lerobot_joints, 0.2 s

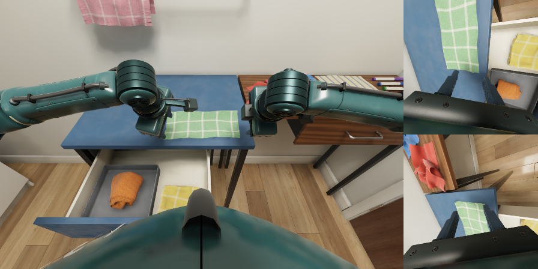R joints 80 45 -82 127 51 -89 -10, 462 -141 256, 56 0 -83, -83 0 -56, 56. L joints 79 37 -79 122 59 -94 -24, 450 105 252, 44 -1 -90, -87 25 -43, 56. Torso joints 290. Base. Head 0 48. Camera 108 0 591, 67 0 -74, 0 -100 0
{"right_j1.pos": 80.2, "right_j2.pos": 44.9, "right_j3.pos": -81.9, "right_j4.pos": 127.1, "right_j5.pos": 51.4, "right_j6.pos": -89.5, "right_j7.pos": -9.8, "right_grip.pos": 51, "left_j1.pos": 79.4, "left_j2.pos": 37.1, "left_j3.pos": -78.8, "left_j4.pos": 121.9, "left_j5.pos": 59.1, "left_j6.pos": -94.2, "left_j7.pos": -23.6, "left_grip.pos": 51, "t1.pos": 289.6, "forward.pos": 0.0, "left.pos": 0.0, "turn_left.pos": 0.0, "pan.pos": -0.1, "tilt.pos": 48.0}

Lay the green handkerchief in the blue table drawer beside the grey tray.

{"right_j1.pos": 81.3, "right_j2.pos": 47.1, "right_j3.pos": -80.8, "right_j4.pos": 127.2, "right_j5.pos": 51.9, "right_j6.pos": -88.7, "right_j7.pos": -11.8, "right_grip.pos": 51, "left_j1.pos": 81.1, "left_j2.pos": 34.3, "left_j3.pos": -79.2, "left_j4.pos": 117.5, "left_j5.pos": 63.0, "left_j6.pos": -94.3, "left_j7.pos": -32.1, "left_grip.pos": 51, "t1.pos": 289.6, "forward.pos": 0.0, "left.pos": 0.1, "turn_left.pos": 0.0, "pan.pos": -0.1, "tilt.pos": 48.0}
